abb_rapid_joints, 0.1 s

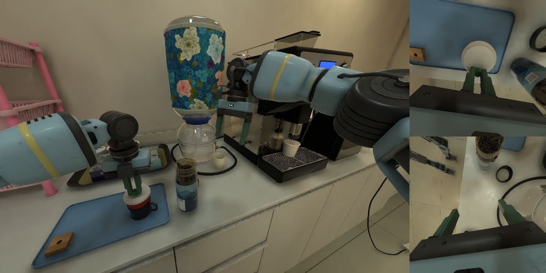R joints 153 24 -119 51 -46 101 -94, 602 -239 252, -10 17 -98, 88 47 0, 90. L joints 130 16 -91 71 101 -96 54, 586 82 120, 0 0 -100, -2 -100 0, 14. Torso joints 391. Base. Head -17 22. Camera 209 -27 432, 89 -27 -38, -30 -96 0
T_ROB_R: MoveAbsJ [152.6,24.0,-118.9,51.4,-46.3,101.0,-94.0], vmax, fine, tool0;
T_ROB_R: g_MoveTo 90.3;
T_ROB_L: MoveAbsJ [130.4,16.0,-91.4,70.6,100.7,-95.9,54.0], vmax, fine, tool0;
T_ROB_L: g_MoveTo 14.1;
Set_torso [391.1];
Set_base [0.0,0.0,0.0];
Set_head [-17.2,22.1];

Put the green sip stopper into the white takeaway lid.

T_ROB_L: g_MoveTo 0.5;
Set_base [0.1,0.1,0.0];
